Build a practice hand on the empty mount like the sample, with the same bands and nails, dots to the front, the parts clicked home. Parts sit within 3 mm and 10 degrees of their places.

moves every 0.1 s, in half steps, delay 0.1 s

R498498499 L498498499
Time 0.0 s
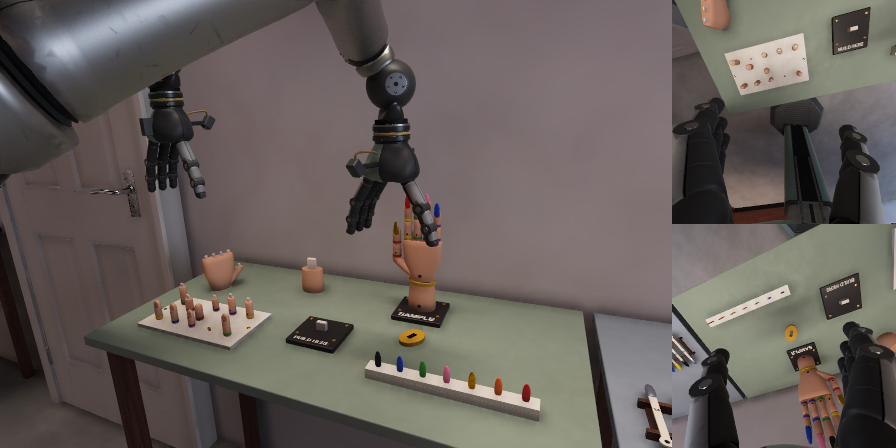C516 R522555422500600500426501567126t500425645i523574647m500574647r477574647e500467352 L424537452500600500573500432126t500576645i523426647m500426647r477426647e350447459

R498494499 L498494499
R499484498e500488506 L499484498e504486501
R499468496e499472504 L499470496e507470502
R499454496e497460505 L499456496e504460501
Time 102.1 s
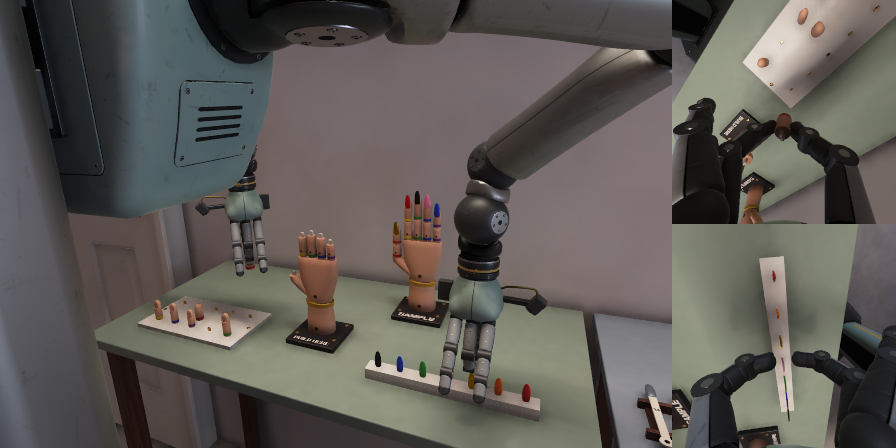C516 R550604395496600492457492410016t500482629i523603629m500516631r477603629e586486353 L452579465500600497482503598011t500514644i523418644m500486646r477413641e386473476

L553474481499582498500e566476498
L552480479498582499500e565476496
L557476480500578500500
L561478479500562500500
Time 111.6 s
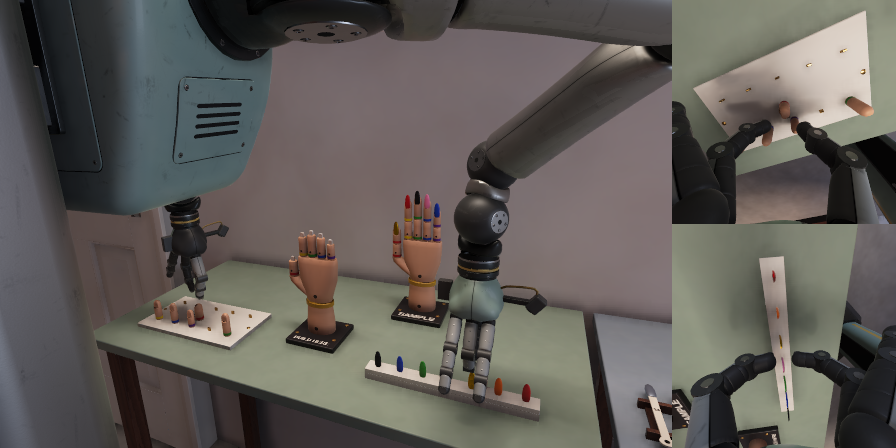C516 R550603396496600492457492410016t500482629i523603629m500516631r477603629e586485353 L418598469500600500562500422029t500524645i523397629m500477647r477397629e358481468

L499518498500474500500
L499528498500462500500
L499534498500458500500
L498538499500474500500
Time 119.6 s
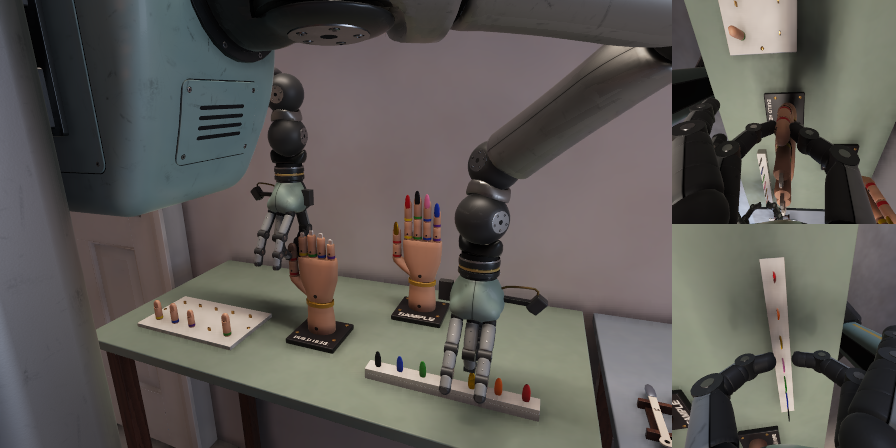C516 R550604396496600493457492410016t500482629i523603629m500516631r477603629e586485354 L476574457498600496554505584011t500514643i523422645m500485646r477423645e413468474

R498528499t500505500m500495500 Lt500499499
R498526501502500499500t500505500
R498516501t500504500m500495500
Rt500504500m500495500 Lt500498499i500497499m500502499r500497499
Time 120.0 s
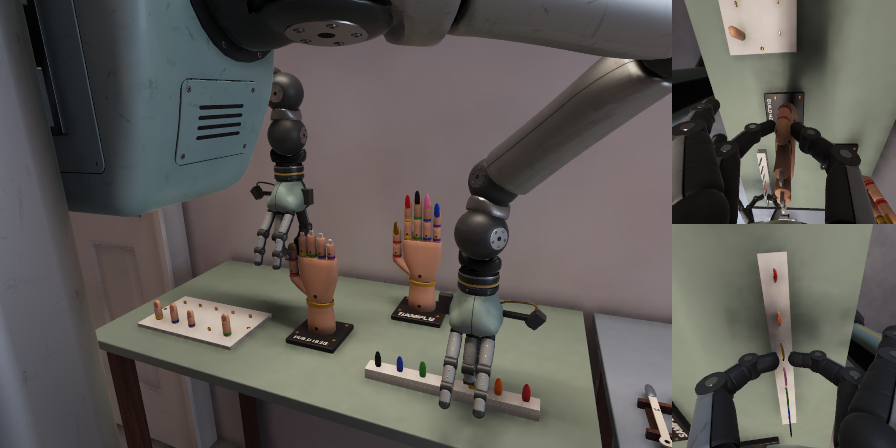C516 R550610396496600493457492410007t500486629i523603629m500512631r477603629e585488355 L476574457498600496554505584015t500516643i523422645m500483647r477423645e413468474

Rm500495500
Rt500504500m500495500 Lt500497499m500503499
R498498499t500504500m500496500
Rt500502498i500499501m500496497r500500501 Lt500496499m500504499
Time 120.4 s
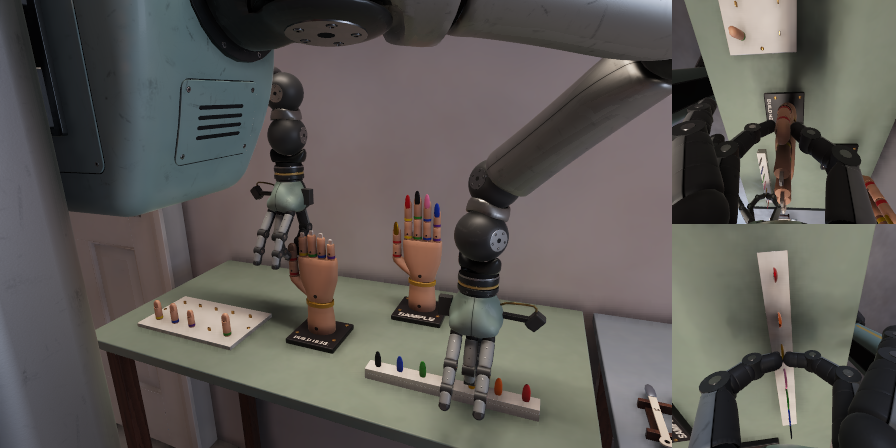C516 R550610396496600493457492410000t500490630i523603629m500507631r477603629e585488355 L476574457498600496554505584015t500516643i523419644m500483647r477420644e413468474

Rt500507494i500495504m500487490r500496503 Lm500504498
Rt500512491i500494505m500480484r500494505 Lt500496498m500505498
Rt500513490i500494505m500478483r500491507 Lt500496498
Rt500513490i500494505r500494504
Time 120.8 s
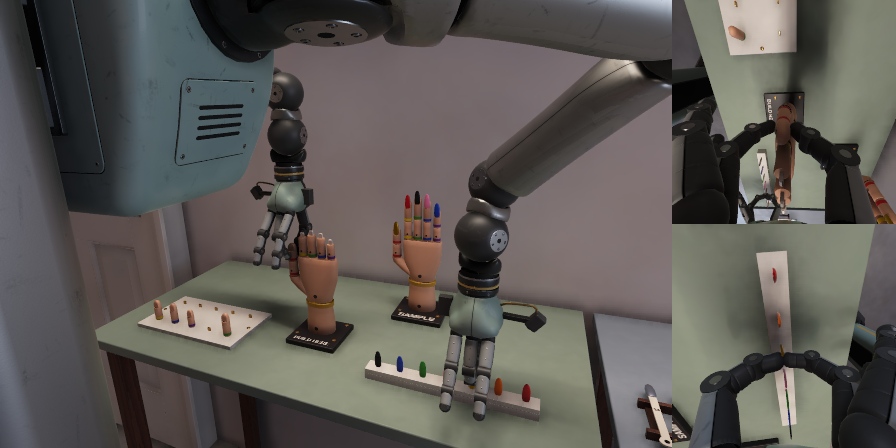C516 R550610395496600493457492410000t500491628i523598633m500506630r477595635e585488355 L476574457498600496554505584014t500515643i523419644m500483646r477420644e413468474

R498496501i500494505m500477483r500497502 L496494499t500498498m500503498
R496484501i500493505 L493476498t500502498m500499498
R494470502i500493504r500501499 L485454500t500505500i500490494m500497499r500489494
R480456512 L459442501t500507501i500486492m500496500r500486492e457460503
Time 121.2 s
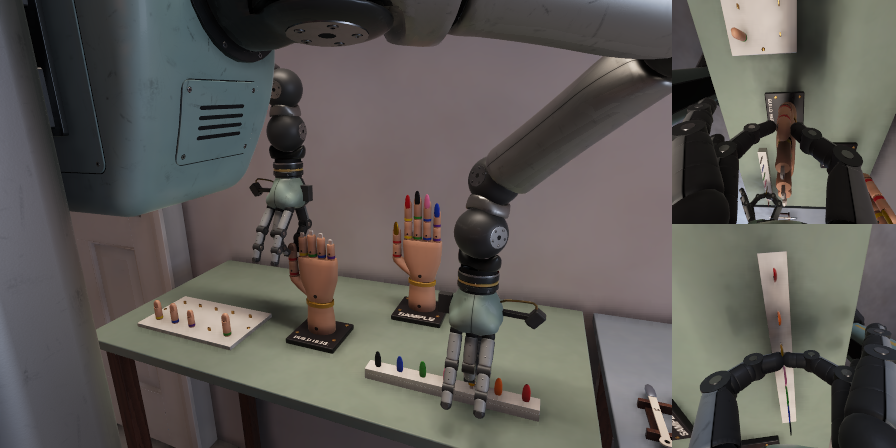C516 R550608396496600493457492410000t500491629i523591639m500506630r477587641e585488355 L475571457498600496554505584016t500517642i523418643m500483645r477420644e413467474

R465450522t500514490i500495503 L428448501500498500500t500507502i500487491m500495501r500487492e429462505
R447442535i500493504 L405482503502496499500i500489492m500496501r500488491e414484505
R438436544 L395518504502494499500t500501501i500492493m500499501r500490492e410508504
R435434549 L399538503502494499500t500498500i500493494m500504499r500493495
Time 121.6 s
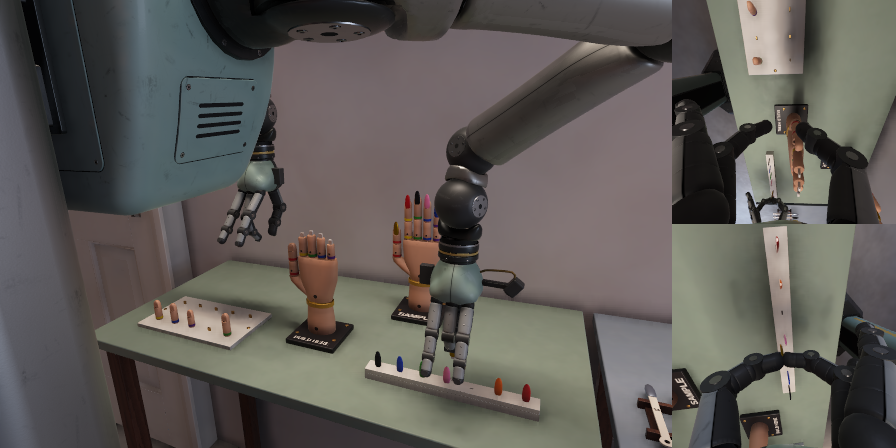C516 R540595403496600494457493410000t500491629i523582643m500506630r477584643e584482362 L456565458498600497552503585028t500523644i523402633m500478646r477401632e393461475

R435436549 L405550503502494499500t500490497i500498498m500517494r500501501
R435438549 L409558502502494499500t500499501i500497497m500500501r500499499
R432438548e467472576 L411562500501494498500t500494499i500499499m500508498r500501501
R430440548e464468574 L415566501501494498500t500504502i500496496m500492503r500497498
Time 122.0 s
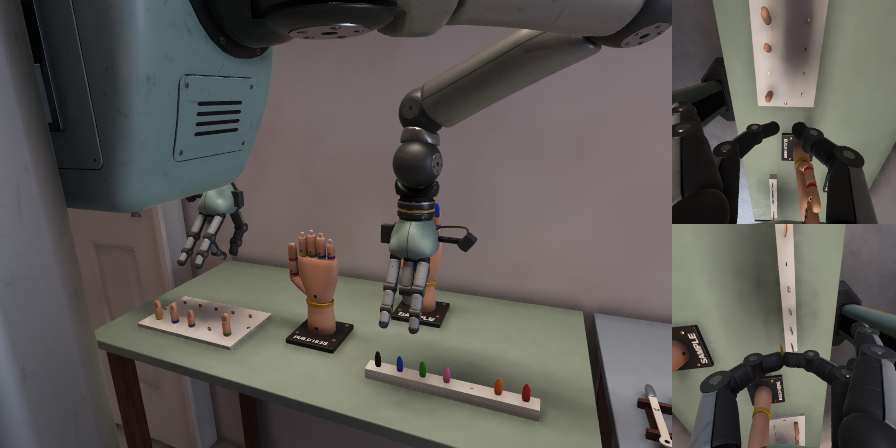C516 R526581415497600493457493410000t500491629i523581644m500506630r477584643e579477377 L436578459500600498548502588016t500519644i523401633m500486645r477399631e374469474

R431442550e458466572 L419570501502494499500
R431444550e450450574 L423574500502494499500e432558477
R431444550e444448569 L430574501502494499500e434556473
R429446553e439448565 L448564500r500499499e456548477
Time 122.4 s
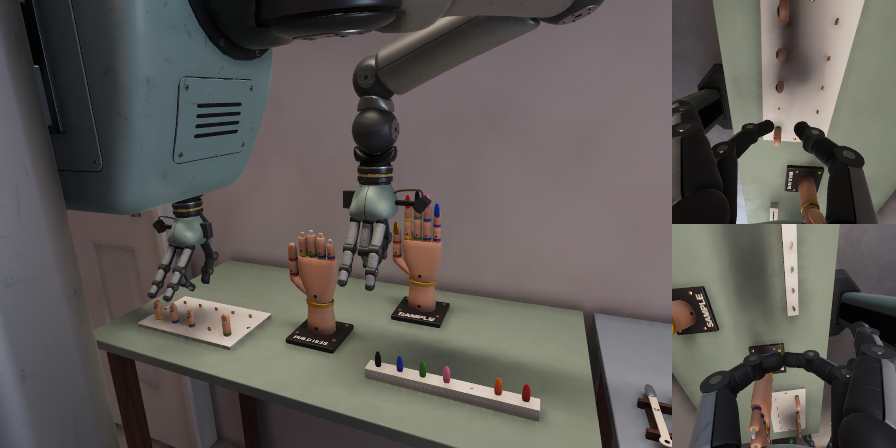C516 R511569426497600493457492410000t500491629i523581644m500506630r477584643e568467393 L420594460500600499544501590024t500522645i523401633m500480646r477399630e359480469

R429450553e435448559 L471548500e475540484
R429452553e434458554 L489526499502500499500e489526491
R429454553e435474549 Lr500498498
R428460553e432482548 L501498498
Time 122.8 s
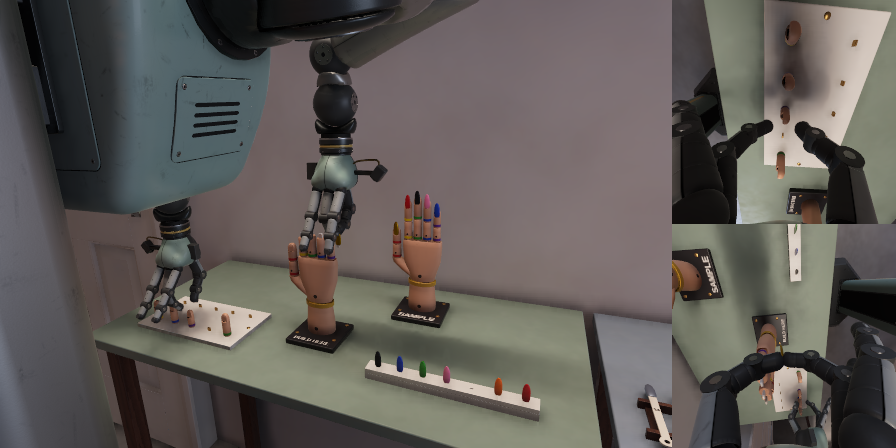C516 R495558438497600493457492410000t500491629i523581644m500506630r477584643e554457406 L415601461501600500544500590025t500522645i523401633m500480646r477399631e355486466

R426466556501500502500e426488547
R422482557e422496547
R426502554
R445526540
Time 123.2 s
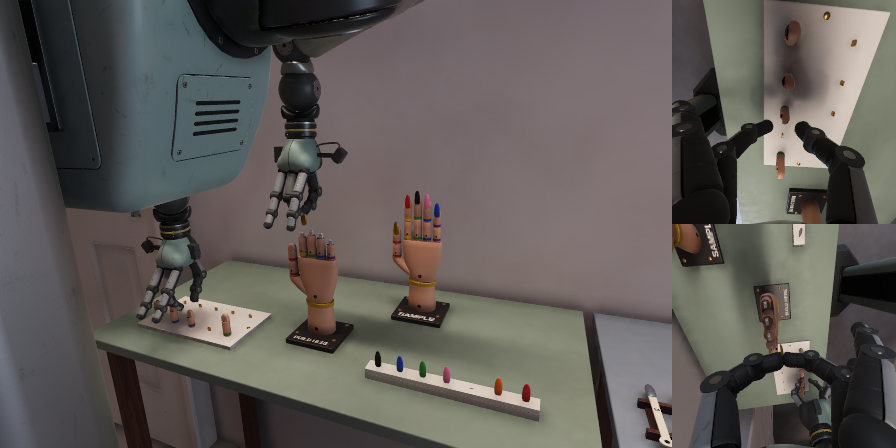C516 R478555451496600492457492410000t500491629i523581644m500506630r477584643e537456416 L415601461501600500544500590025t500522645i523401633m500480646r477399631e355485466

R469544523
R488546508
R499534498
R503518495
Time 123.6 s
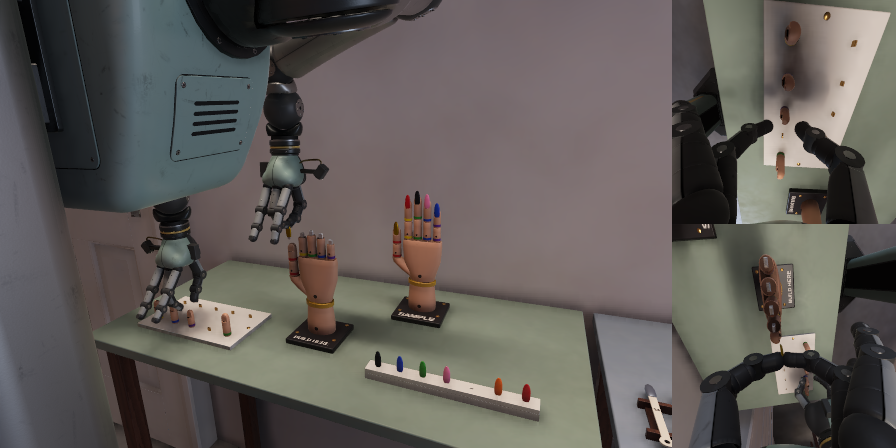C516 R473563455496600493457492410000t500491629i523581644m500506630r477584643e531461419 L415601461501600500544500590025t500522645i523401633m500480646r477399631e355485466

R501504498
R499500498500500500500
hold
R501498498 L501498498
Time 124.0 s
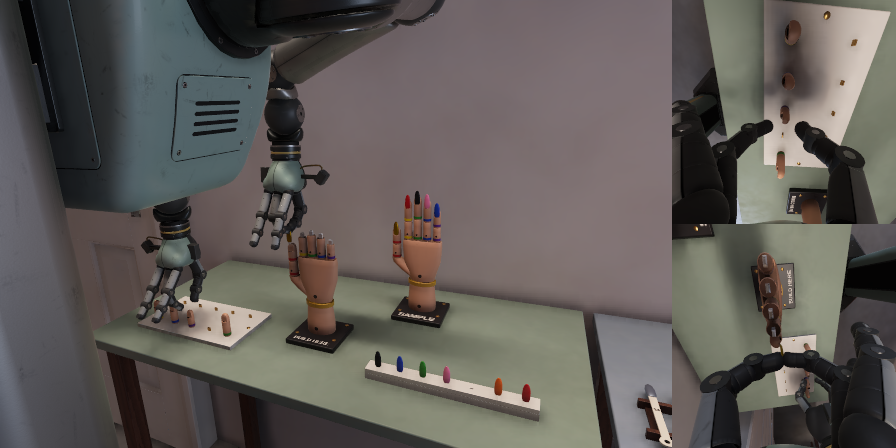C516 R473565455496600493457492410000t500491629i523581644m500506630r477584643e531463420 L415601461501600500544500590025t500522645i523401633m500480646r477399631e355485466

hold
R503498497 L503498497
R505498495 L507496496
hold
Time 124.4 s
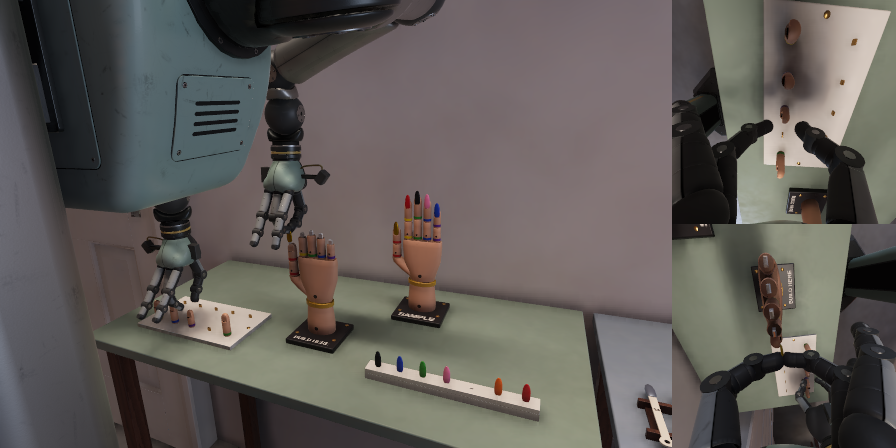C516 R474564455496600493457492410000t500491629i523581644m500506630r477584643e531463419 L416601461501600500543500590025t500522645i523401633m500480646r477399631e355485466

hold
R501498498
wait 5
R501502498
R501508498498500501500
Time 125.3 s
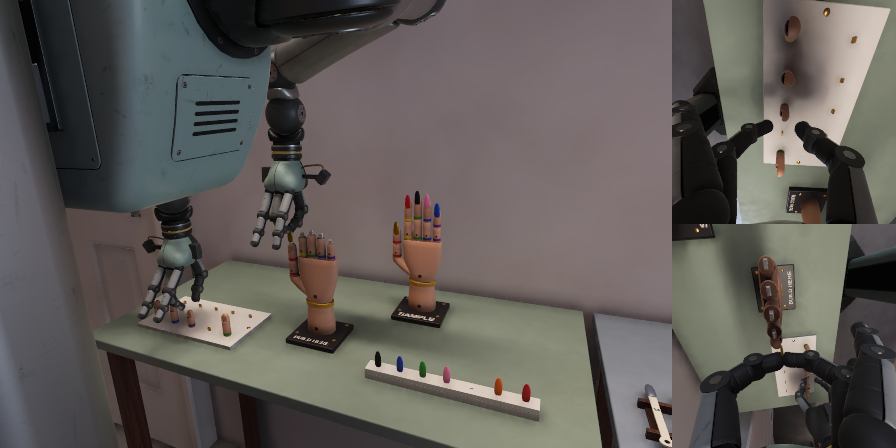C516 R474565455496600493457492410000t500491629i523581644m500506630r477584643e532463419 L416601460501600500544500590025t500522645i523401633m500480646r477399631e356485467

R501516496
R501520498498502501500
R499516498
R499510498
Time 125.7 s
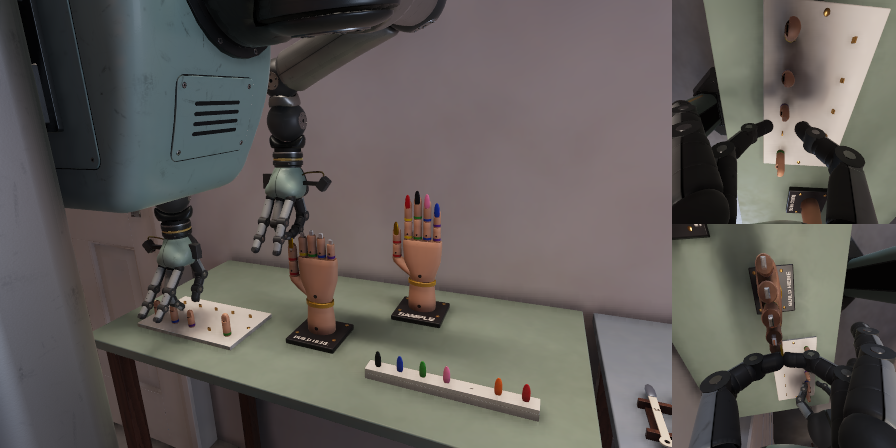C516 R474568455496599491457490410000t500491629i523581644m500506630r477584643e531466420 L416601461501600500544500590025t500522645i523401633m500480646r477399631e356485467

hold
hold
hold
R501504498t500518486i500499500m500471473
R501512498t500519484m500470470r500505497
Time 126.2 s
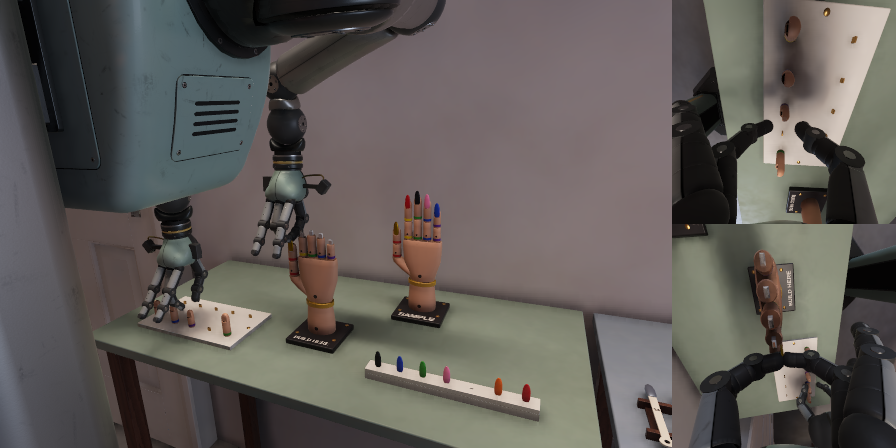C516 R474569455496599491457490410000t500491629i523580644m500506630r477584643e531466420 L416601460501600500544500590025t500522645i523401633m500480646r477399631e356485467

R501516496t500520484i500498500m500468470
R503520497i500498501
hold
hold
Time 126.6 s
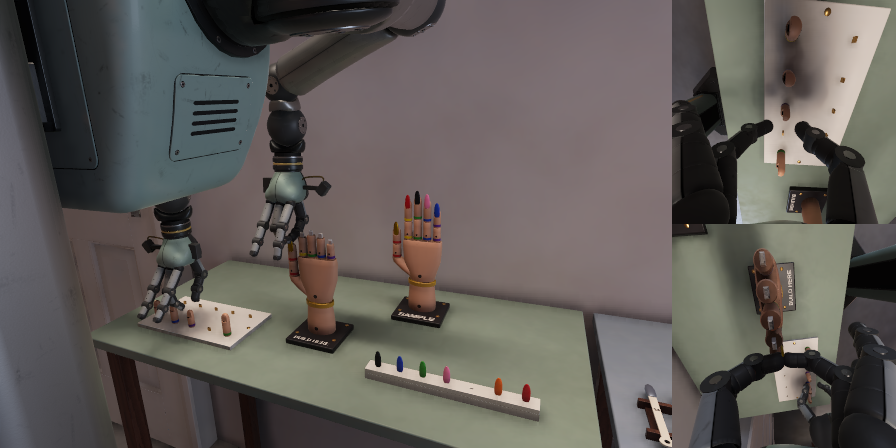C516 R474570455496600492457490410000t500491628i523578645m500506630r477588640e531467420 L416601460501600500544500590025t500522645i523401633m500480646r477399631e356485467

R501510498
R503502495
R501496496
R501492498t500521483
hold
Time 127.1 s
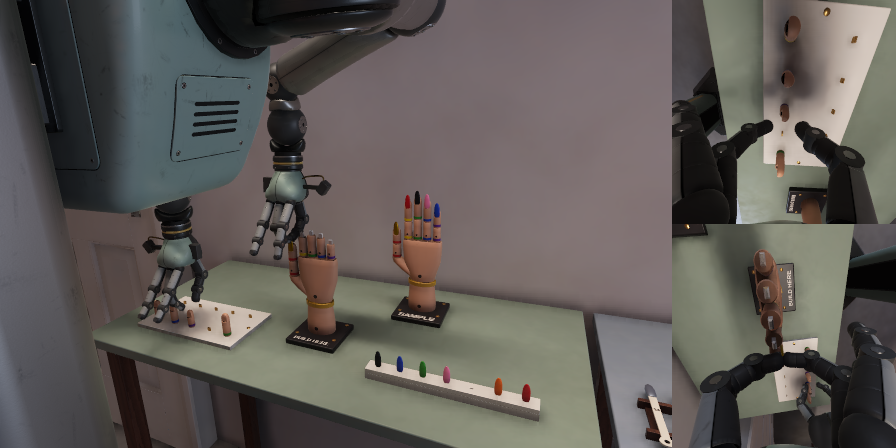C516 R474570455496599491457490410000t500491629i523578645m500506631r477589640e531467420 L416601461501600500544500590025t500522645i523401633m500480646r477399631e356486467

hold
hold
R501494498
Rt500517487m500474478 L501500498
Rt500506496m500490494 L501510496
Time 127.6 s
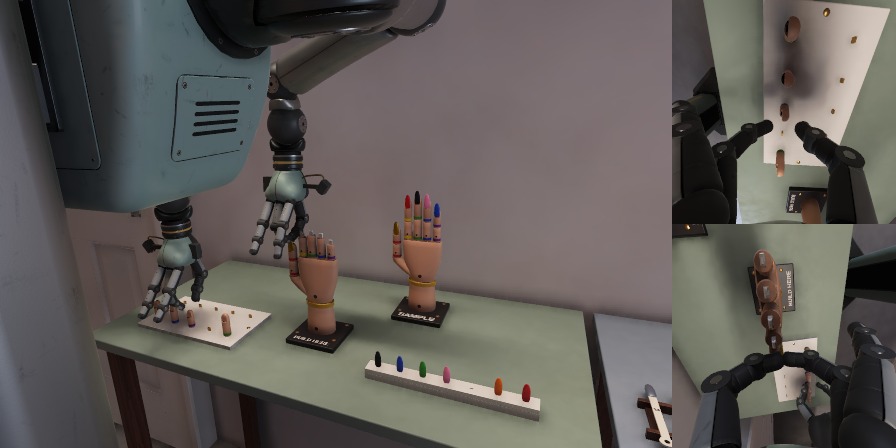C516 R474569455496599491457490410000t500491630i523578645m500505631r477589640e531467420 L416601461501600500544500590025t500522645i523401633m500480646r477399631e356485467

Rt500499500m500499500 L499520496
Rm500501500 L499532496
Rt500499499 L502538499t500498500m500501500r500498498
Rt500499499m500501499 L501536498t500495500m500505500
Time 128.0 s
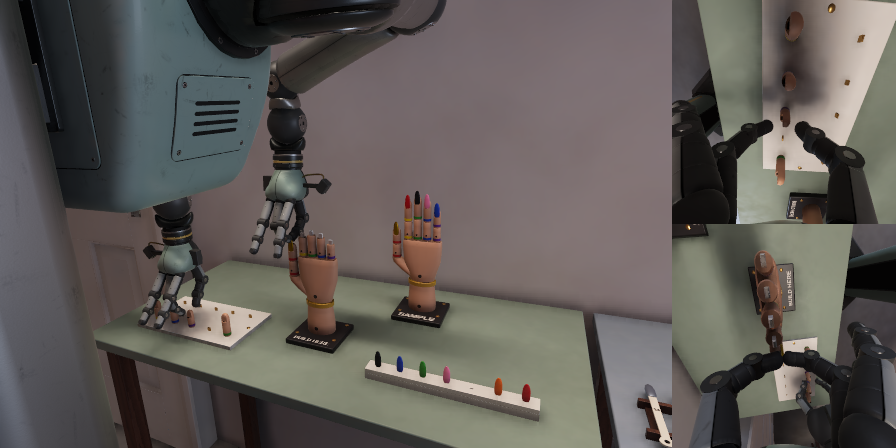C516 R474569455496600491457490410000t500490630i523578645m500507632r477589640e531466420 L416605460501600500543500590025t500522645i523401633m500480646r477399631e357488467

Rt500497499m500502499 L501526498t500495500
Rt500494500i500508496m500507499r500504497 L499512498t500495500m500505500
Rt500492500i500514492m500509499r500506496 Lt500495500m500505500
Rt500495500i500516491m500507499r500511492 Lt500495500m500505500
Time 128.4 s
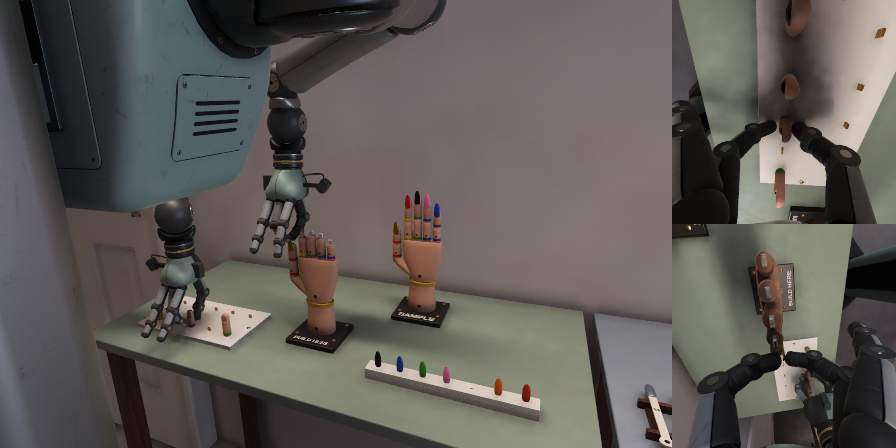C516 R474569455496600491457490410008t500486629i523582643m500511631r477590640e531466420 L416611460501600500544500590015t500517645i523401633m500485646r477400631e358491467

Ri500514490 Lt500499500m500505500
Ri500511492m500501500 Lt500493497i500497497m500510496r500498498
Ri500504496r500507494 Lt500478489i500499499m500530482r500501501
Ri500504497r500504497 Lt500467479i500502501m500545465r500504503
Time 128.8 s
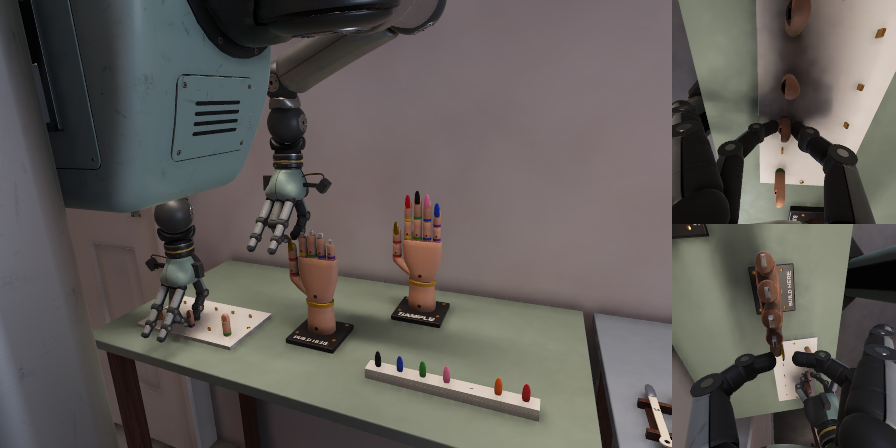C516 R474569455496600491457490410016t500482629i523597634m500516631r477597634e531466420 L416611460501600500544500590011t500515645i523402633m500487647r477400631e358491467

Ri500504496r500504496 Lt500465477i500504503m500547461r500506505
Ri500504496r500502498 Li500504503m500547461r500507505
Li500503502r500506505
Ri500502498 Lr500506504
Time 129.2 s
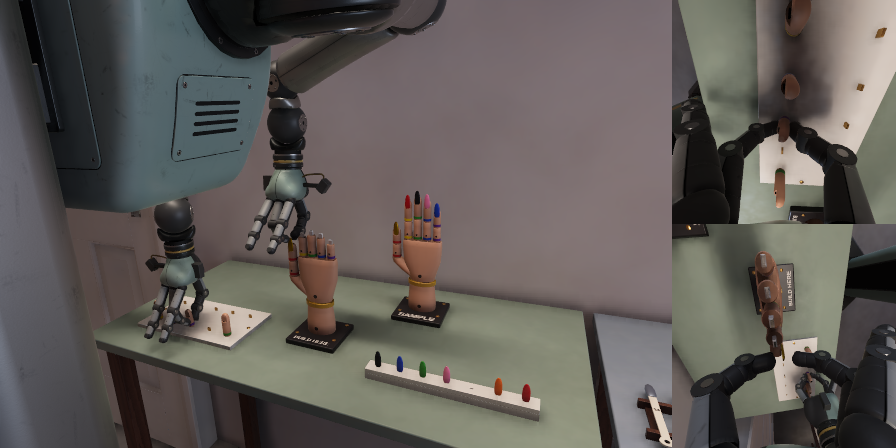C516 R474569455496599491457490410017t500482629i523598633m500516631r477602630e531466420 L416611460501600500544500590006t500512643i523409639m500489646r477406636e358491467

Li500501500r500506504
R499500496i500502498 L499498498
Ri500503497 L498498499r500504502
hold
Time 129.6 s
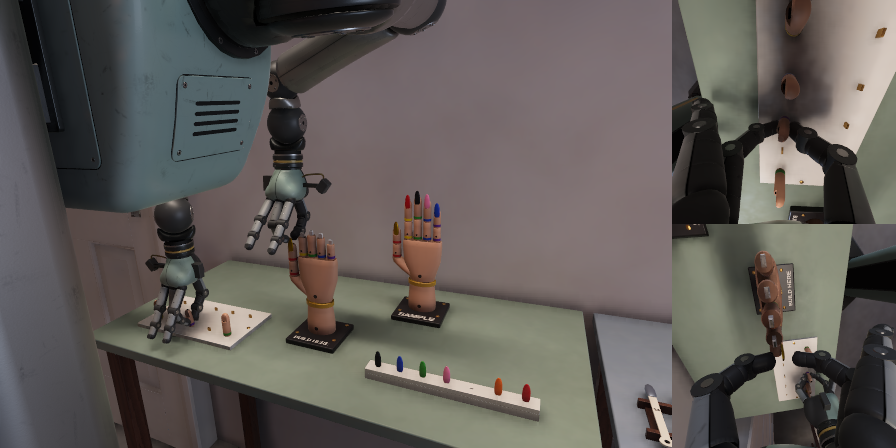C516 R474569455496599491457490410017t500482629i523596635m500516631r477602629e531466420 L416611460501600500544500590006t500512643i523415643m500489646r477412641e358491467

Ri500505496 Lr500503501
Lr500504502
Lm500548460r500505502
R501486496i500504496 L499490498
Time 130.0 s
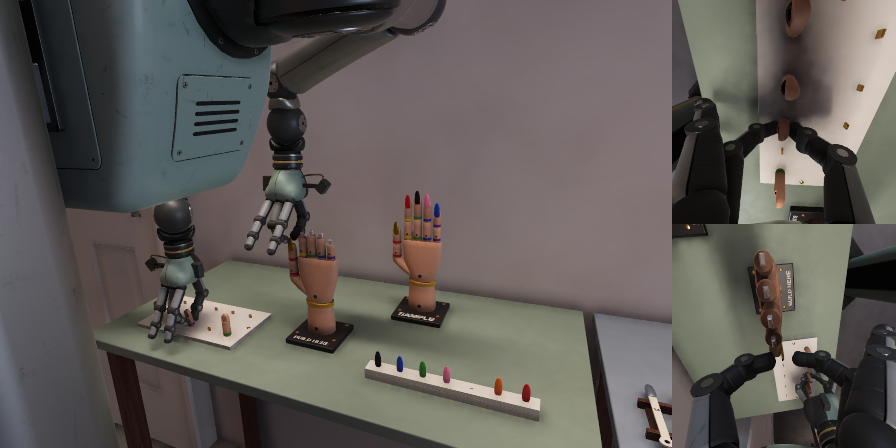C516 R474569455496599491457490410017t500482629i523598633m500516631r477602629e531466420 L416611460501600500544500590006t500512643i523416643m500489646r477417643e358491467

R504464493i500503497 L499476498r500504502
R519448480i500503497 L507460496
R543442459i500503498e552458471 L521448494
R563460441e570466460 L537436492
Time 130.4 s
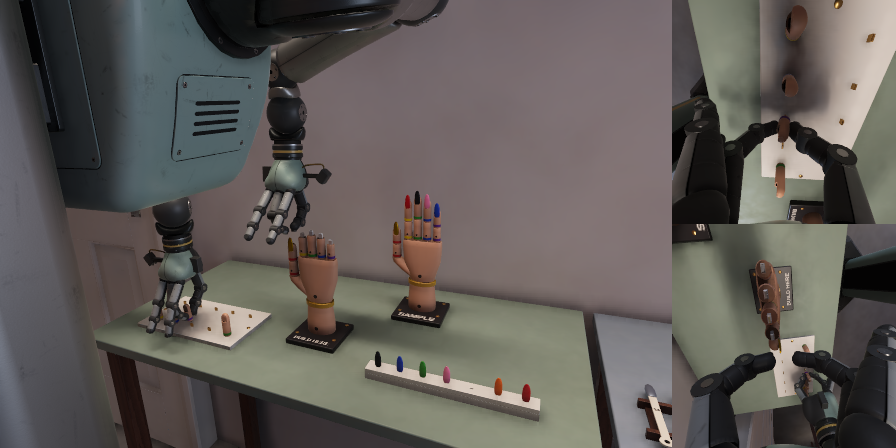C516 R475562453496600491457490410017t500482629i523599632m500516631r477602629e534462418 L416607460501600500543500590006t500512643i523416643m500489646r477421645e357489467

R574494430i500503497 L555426489e539466522
R577524427 L567424488499502502500
R574540430500498500500 L572428489
R571550433 L574432490497502503500
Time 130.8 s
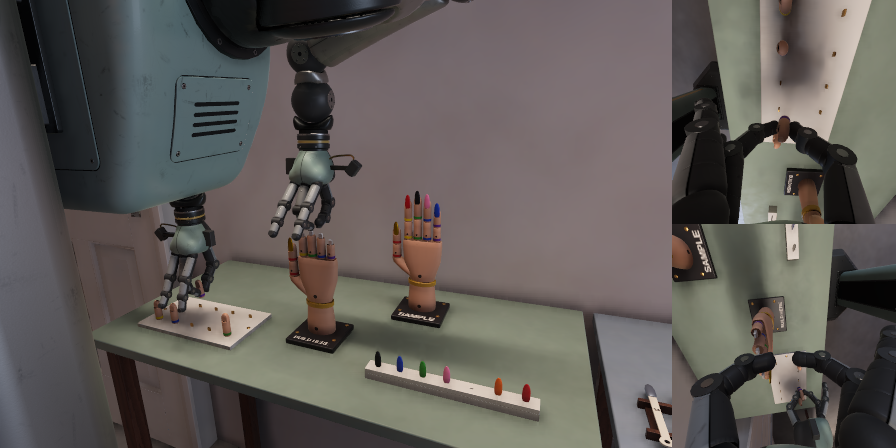C516 R490560439495600492457490410017t500482629i523602630m500516631r477602629e551459408 L427592458500600500544500590006t500512643i523416643m500489646r477422645e364482471

R565554436 L573434488
R563560437502500499500 L575434486498504501500
R564566439 L579436484498504501500e582450513
R561570442e542536455 L581438486497502503500e593438507
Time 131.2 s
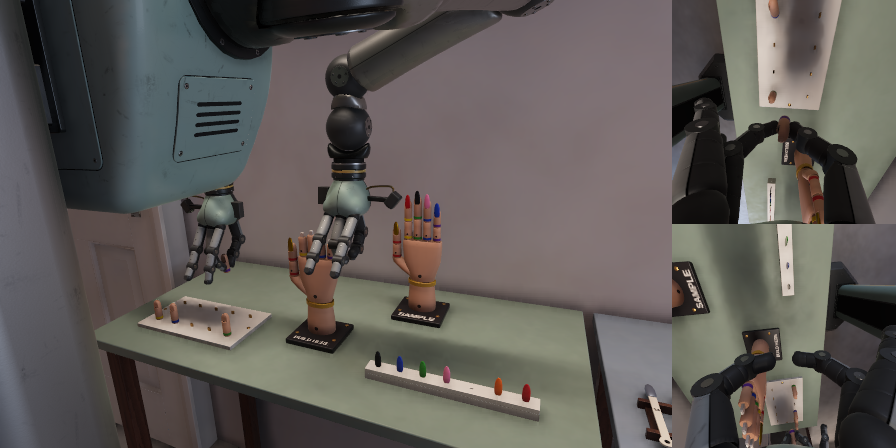C516 R505572425496600492457491410017t500482629i523602629m500516631r477602629e564466398 L443577456499600498546502589006t500512643i523416643m500489646r477422645e380476475

R557574445 L581440486497502503500e591432500
R553578450 L582442488498502501500e585436493
R547586454501500498500 L582444488498502501500e580452488
R534578466e521566463 L583446485498504501500t500468480e579464484
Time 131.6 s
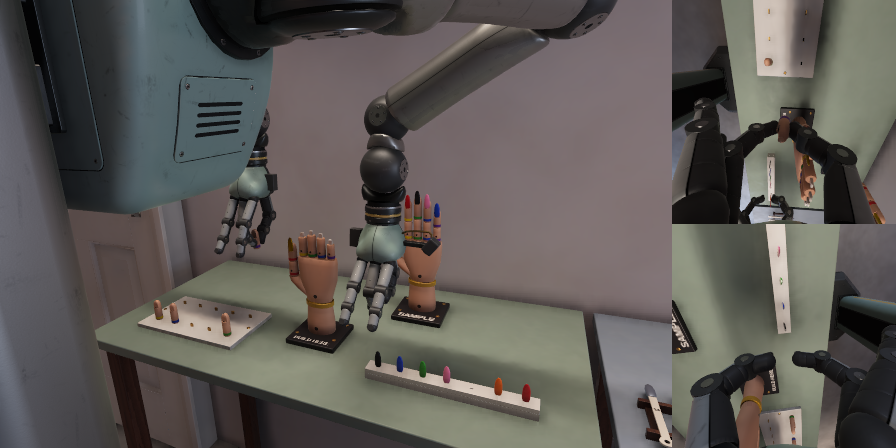C516 R518589413496600492457491410017t500482629i523602629m500516631r477602629e573475387 L461564453497600496547505588006t500512643i523416643m500489646r477422645e399461475

R519564478e512564470 L585450485498504501500e582454475
R509540489 L587454486498502501500e583456471
R503516495 L589460486498502501500e583472469
R498502499 L579476486
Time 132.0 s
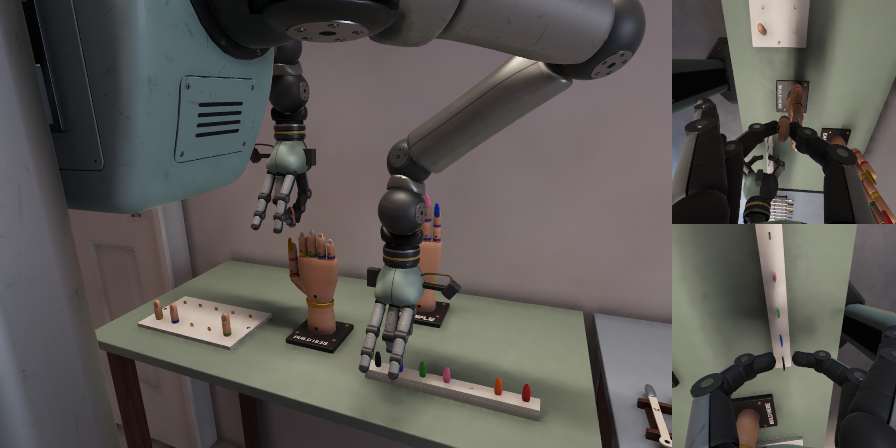C516 R523603408496600493457492410017t500482629i523602629m500516631r477602629e576487381 L480553450496600495549506587006t500512643i523416643m500489646r477422645e417451470

L565498488
L543518492
L520528497
L502524499
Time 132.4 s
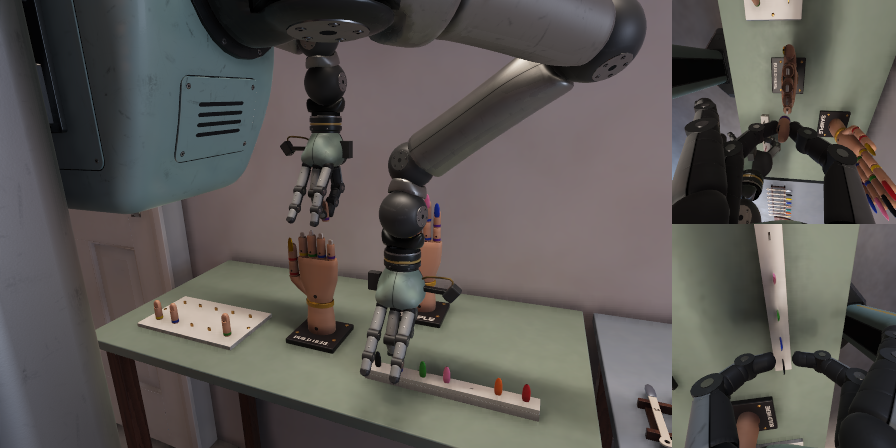C516 R523604408496600493457492410017t500482629i523602629m500516631r477602629e576487381 L496553447496600494550507586006t500512643i523416643m500489646r477422645e432453464

hold
hold
L498498499
hold
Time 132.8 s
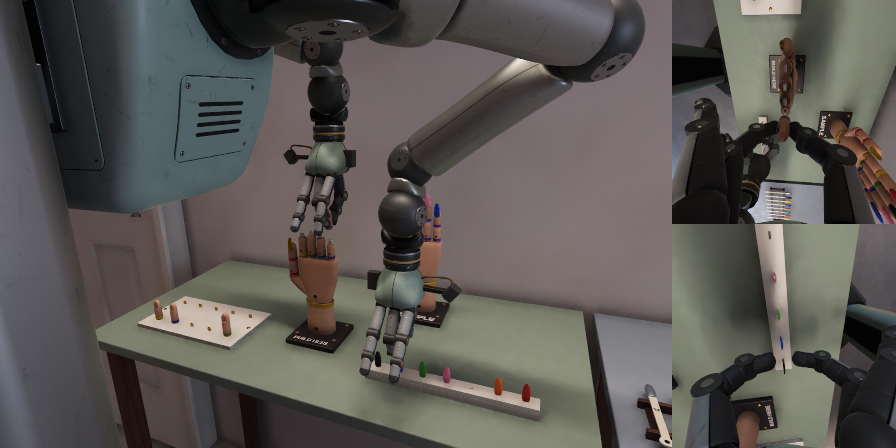C516 R523604408497600493457492410017t500482629i523602629m500516631r477602629e576487381 L496555447496600494550507586006t500512643i523416643m500489646r477422645e432454465

hold
hold
R494498502 L494500500
hold
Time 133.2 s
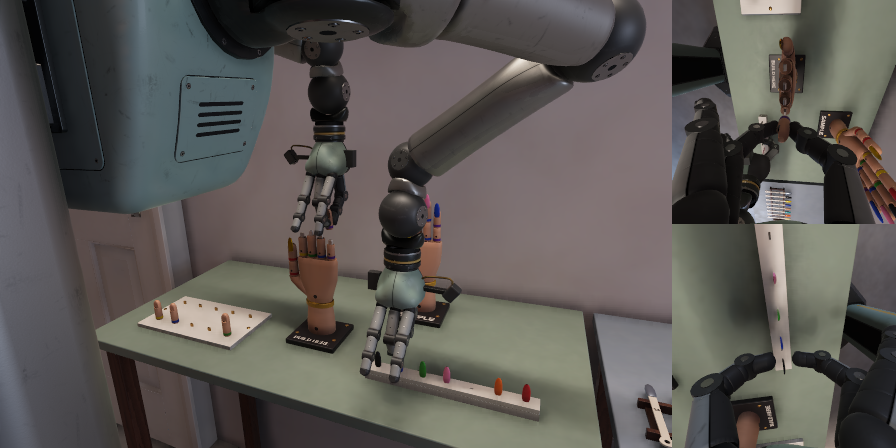C516 R523604408496600493457492410017t500482629i523602629m500516631r477602629e576487381 L496555447496600494550507586006t500512643i523416643m500489646r477422645e432454465

R496498501
hold
L498498499
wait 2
Lm500548459
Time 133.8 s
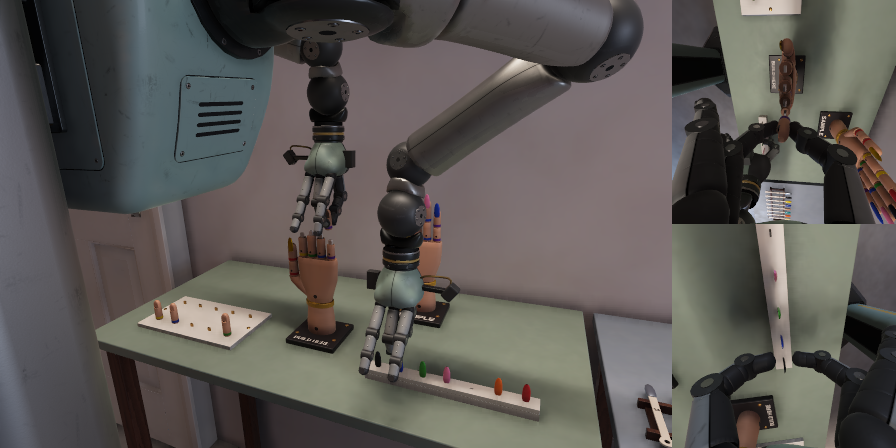C516 R523604409496600493457492410017t500482629i523602629m500516631r477602629e575487382 L496556447496600494550507586006t500512643i523416643m500489646r477422645e432454465

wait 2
L498498499
L498498499498498501500
L499498498499496502500
hold
L498498499498498501500
L498496499498498501500
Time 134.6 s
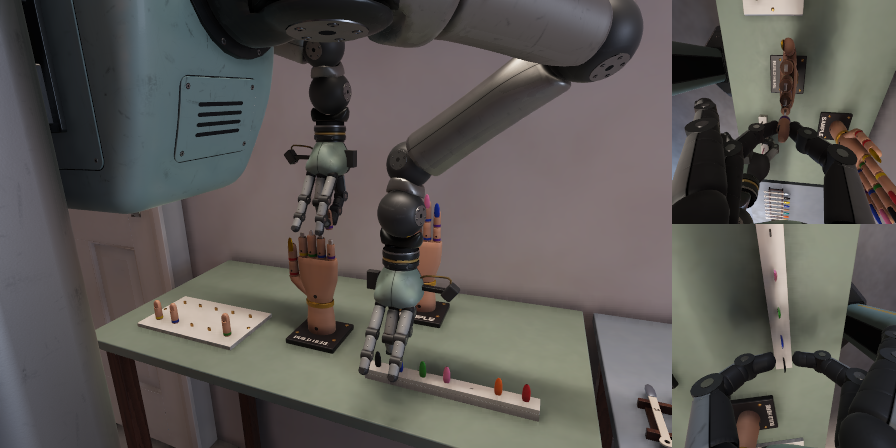C516 R523604409496600493457492410017t500482629i523602629m500516631r477602629e575487382 L496555447495600493548508587006t500512643i523416643m500489646r477422645e433454464

hold
hold
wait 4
L497506497
L497512497501498502500
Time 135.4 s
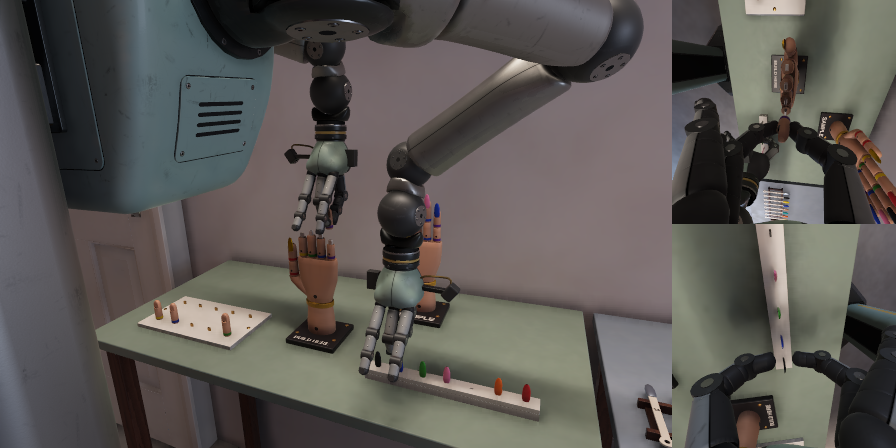C516 R523604409496600493457492410017t500482629i523602629m500516631r477602629e575487382 L496555447495600493547509588006t500512643i523416643m500489646r477422645e433455464

L498520499
L498524499
L498522499
L498514499
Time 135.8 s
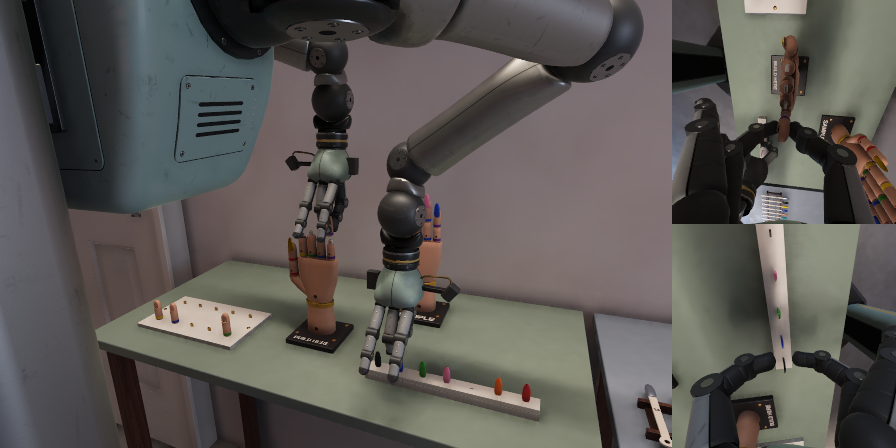C516 R523604409496600493457492410017t500482629i523602629m500516631r477602629e575487382 L496559447494600493547510588006t500512643i523416643m500489646r477422645e434457464

L498508499
hold
hold
hold
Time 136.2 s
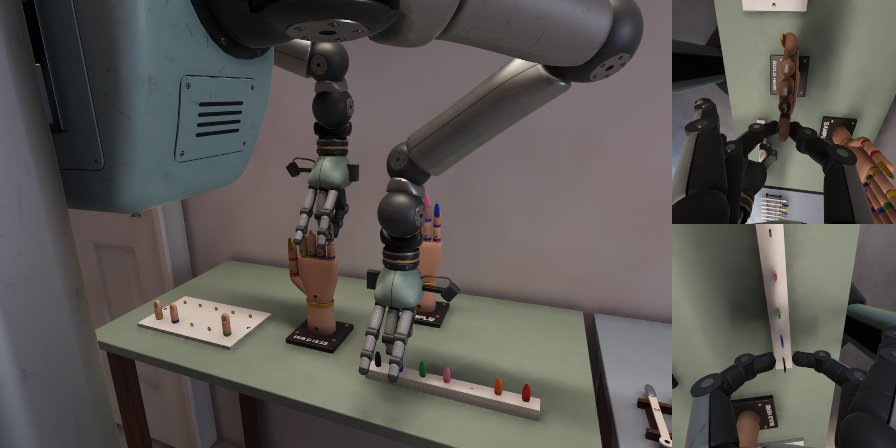C516 R523604409497600493457492410017t500482629i523602629m500516631r477602629e575487382 L497562447494600493547509588006t500512643i523416643m500489646r477422645e435459464

L496502499t500469481m500548458
L496508499
L498514499
L498518499
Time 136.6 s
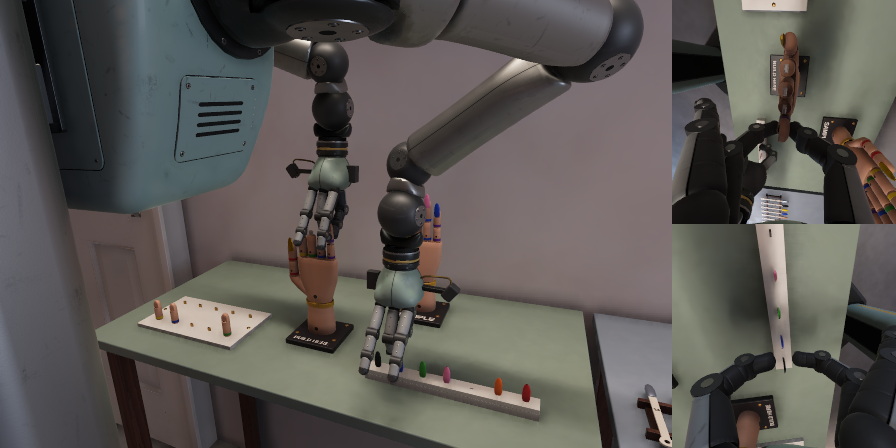C516 R523604409496600493457492410017t500482629i523602629m500516631r477602629e575487382 L497563447494600493547509588006t500512643i523416643m500489645r477422645e435459465

L496522499
L494522500
L494522500501500502500t500467479m500547463
hold
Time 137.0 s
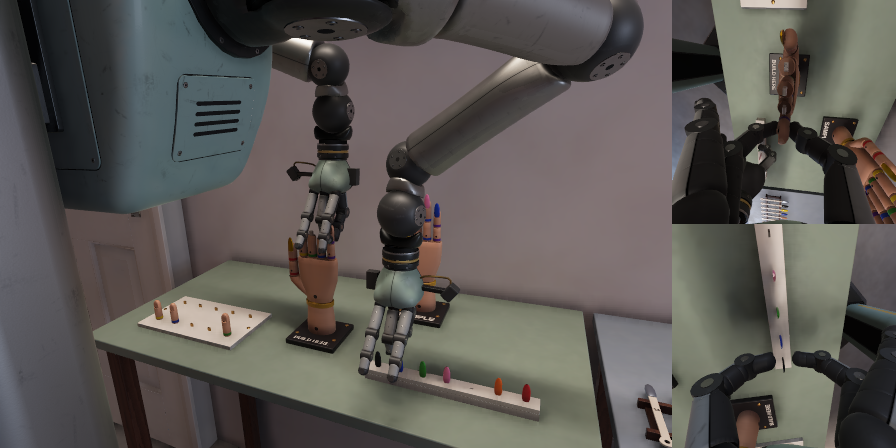C516 R523603408497600493457492410017t500482629i523602629m500516631r477602629e575487382 L497564447494600493547509588006t500512643i523416643m500489645r477422645e435460464

hold
L494512500
L492504500
L494498500
